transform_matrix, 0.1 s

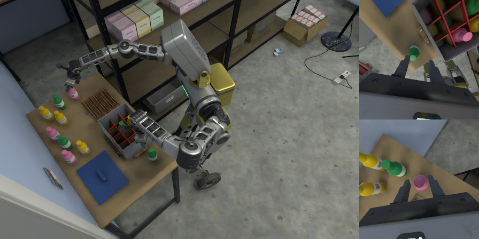R 687 -448 121, 47 -24 -85, -44 -90 0, 47. L 380 120 190, 0 0 -100, -48 -88 0, 47. Base. Camera 423 713 1295, -19 -49 -85, -92 38 -2
right matrix: 0.760 -0.445 0.474 0.687 -0.377 -0.896 -0.236 -0.448 0.530 0.001 -0.848 0.121; gripper: 0.047
left matrix: 0.875 -0.484 -0.002 0.380 -0.484 -0.875 -0.002 0.120 -0.001 0.003 -1.000 0.190; gripper: 0.047
base: 0.000 0.000 0.000

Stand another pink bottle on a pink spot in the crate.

right matrix: 0.760 -0.445 0.474 0.687 -0.377 -0.896 -0.237 -0.448 0.530 0.001 -0.848 0.121
